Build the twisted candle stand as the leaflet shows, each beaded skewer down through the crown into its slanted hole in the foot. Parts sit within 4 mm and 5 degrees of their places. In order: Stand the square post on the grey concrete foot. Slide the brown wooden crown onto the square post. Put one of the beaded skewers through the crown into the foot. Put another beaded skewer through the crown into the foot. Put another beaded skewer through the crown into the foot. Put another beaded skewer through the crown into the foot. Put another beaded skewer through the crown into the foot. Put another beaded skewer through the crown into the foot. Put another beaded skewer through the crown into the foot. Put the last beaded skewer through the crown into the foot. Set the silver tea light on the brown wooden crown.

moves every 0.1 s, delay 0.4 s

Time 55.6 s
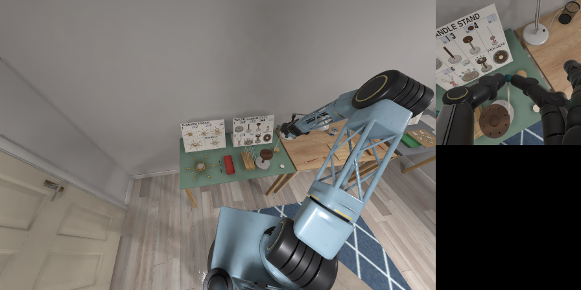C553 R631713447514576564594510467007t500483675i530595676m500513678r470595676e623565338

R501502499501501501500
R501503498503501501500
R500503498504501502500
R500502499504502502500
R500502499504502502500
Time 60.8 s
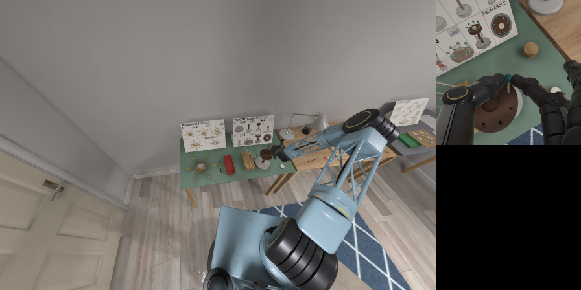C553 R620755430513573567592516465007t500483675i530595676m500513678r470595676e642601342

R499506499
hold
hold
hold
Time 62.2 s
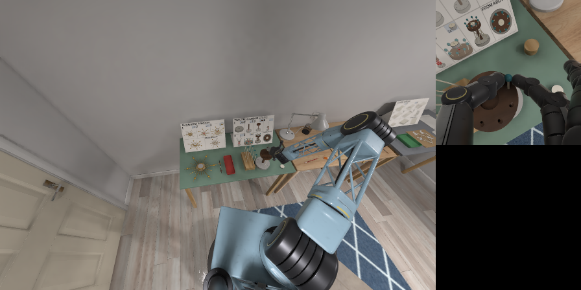C553 R620758429513573567592516465011t500482675i530595676m500516678r470595676e642604342

Ri500515490r500515489
Ri500512491r500510492
Ri500508493r500506495
Ri500503497r500504497
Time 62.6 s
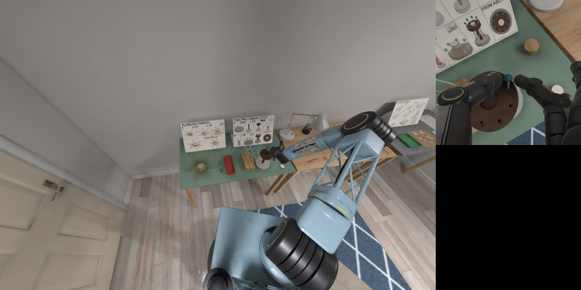C553 R620758429513573567592516465020t500477675i530607670m500520677r470607670e642604342

Ri500503497
Ri500503497
R501498501
R502493503i500503497
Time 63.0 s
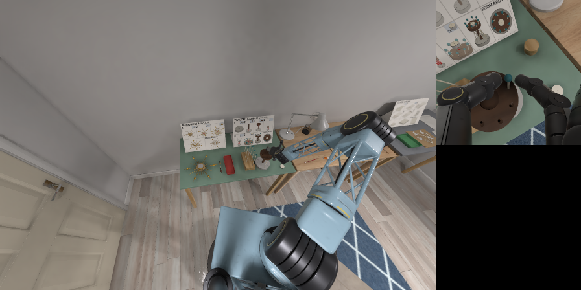C553 R620758429513573567592516465020t500477675i530621661m500521678r470623659e642604342

R502487505500500499500i500503497
R499483504501499499500t500498500i500503497m500502500
R491482501502498498500
R482483495504497496500
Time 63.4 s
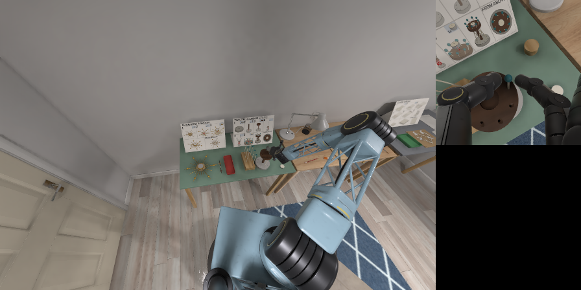C553 R620757429513573567592516465020t500477675i530618663m500521678r470625657e642604342

R468488489506495494500m500501500
R458492483508494493500i500506495
R452495480509493492500
R451496479509492492500
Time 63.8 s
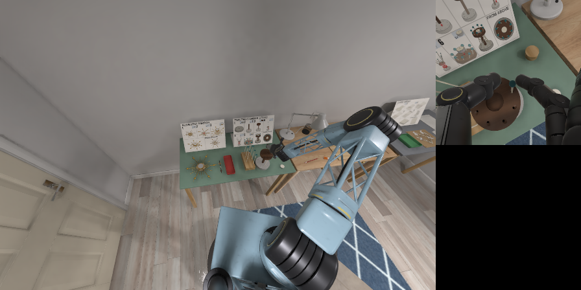C553 R618750430513571569593514467023t500476675i530616665m500522678r470625657e641598342

R452498479508493492500i500505496
R456499481508494493500i500505496
R464503485507495495500i500505496
R474507489505496496500i500504496
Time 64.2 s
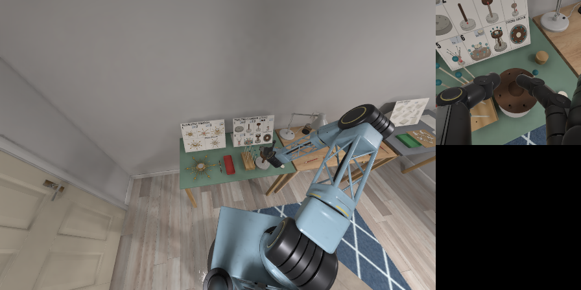C553 R599745422513561578597507479024t500475675i530618663m500523678r470625657e635599347

R487508493503498498500
R494508497502499499500i500503497
hold
R500503500i500505496
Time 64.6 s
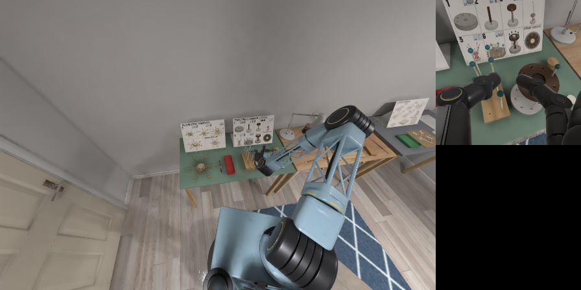C553 R584745416512553584599500486024t500475675i530623659m500523678r470625657e630606353

hold
Ri500502498
hold
R501503500
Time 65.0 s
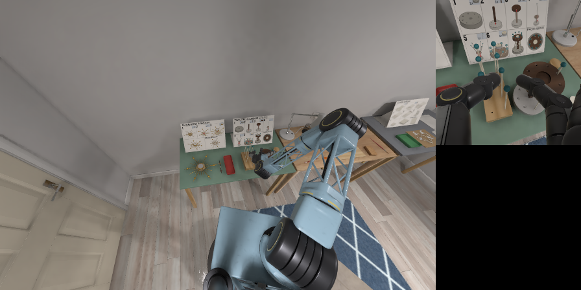C553 R582747415511551585599500487024t500475675i530623659m500523678r470625657e629609354

R501506500
R501510501
R500514501
R500516501
R501516501
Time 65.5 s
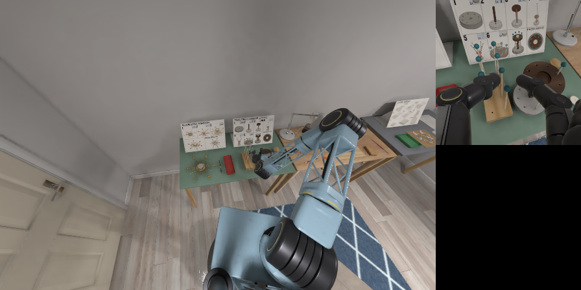C553 R582747415511552585599500487024t500475675i530625657m500523678r470625657e629610354

R501514500m500499500
R501510500t500503499i500498502m500494498r500499501
R500506500t500501500i500500499m500499500r500500499
Rt500502500i500499500m500497500r500499500
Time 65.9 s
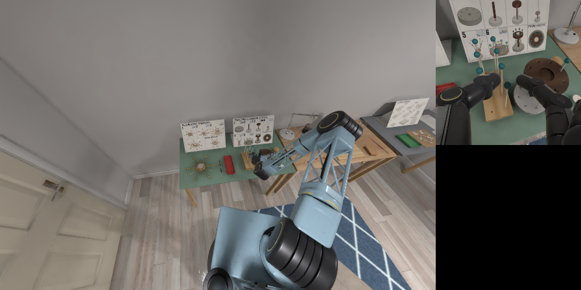C553 R582752415511552585599500487024t500475675i530625657m500523678r470625657e629614355

Rt500506499i500496503m500492498r500498502
Rt500501501i500501499m500499501r500503497
Rt500503501i500502499m500498501
Rt500503501m500498502
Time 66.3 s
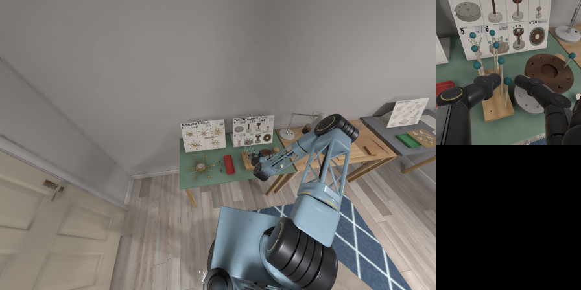C553 R582756415511551585599500487020t500476675i530623658m500520677r470623659e628618355

Rt500505500m500496500r500504496
Rt500505500m500495500
Rt500503499m500495498
Rt500507497i500497503m500487494r500502499
